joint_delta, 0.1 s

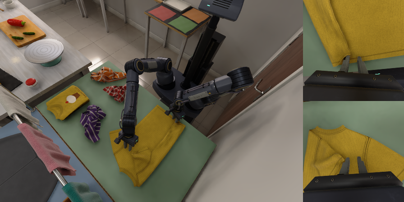R joints -9 61 23 61 -44 50 32, 663 20 827, 34 22 -92, 17 -97 -17, 23. L joints -24 18 9 131 -40 51 42, 308 125 825, 8 16 -98, -34 -92 -18, 24. Torso joints 398. Base. Camera 770 219 1747, -43 -29 -86, -65 75 7

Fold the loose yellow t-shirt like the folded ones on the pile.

R506483502510497513496504 L493503512487523511499503 B500500500
